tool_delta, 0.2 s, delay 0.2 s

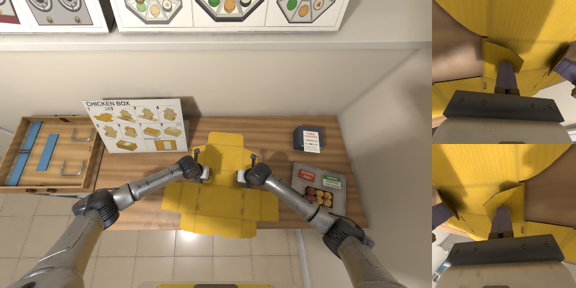R 114 849 143, -36 93 4, 93 36 -10, 0. L -49 848 159, 36 93 -4, 93 -36 -9, 0. Base. Head 0 69. Camera 885, 0 93 36, 100 0 0

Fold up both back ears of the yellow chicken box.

R500499516499500500500 L500501517501500500501 B500500500
